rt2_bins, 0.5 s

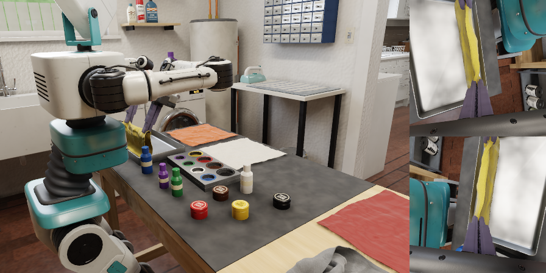R 271 48 111, -43 13 -89, 90 -5 -44, 2. L 279 233 111, -44 -12 -89, -90 4 44, 2. Base. Camera -216 -977 448, 57 76 -31, 79 -61 -3

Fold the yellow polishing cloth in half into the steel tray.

0 150 127 109 129 138 128 255 150 127 108 127 137 128 252 128 128 128
